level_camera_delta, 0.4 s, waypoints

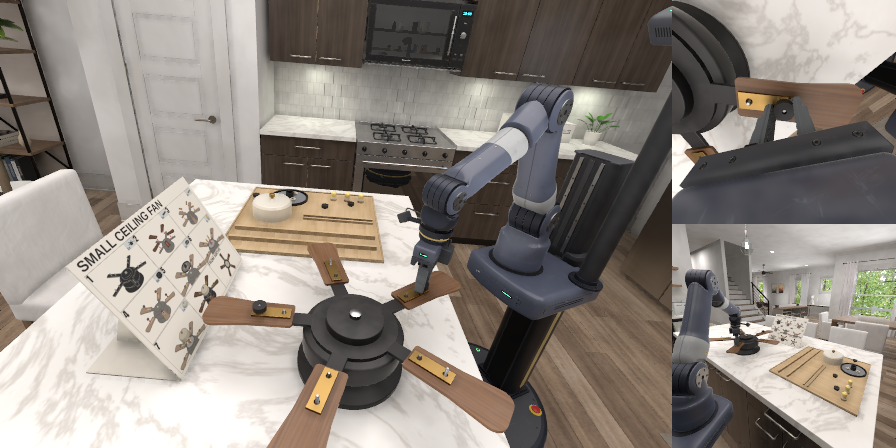R 236 473 617, 0 100 0, 54 0 84, 27. Base. Camera 614, 3 47 88, 100 -7 0

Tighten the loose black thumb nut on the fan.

R503501500501609499490 B500500500
